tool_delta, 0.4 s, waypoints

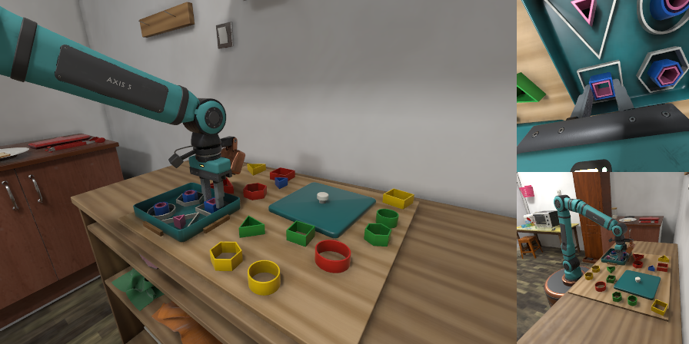R -134 297 610, 0 100 0, -78 0 63, 36. Base. Camera 340, -2 34 94, 100 5 0

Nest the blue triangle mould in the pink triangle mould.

R500500495500500500515 B500500500
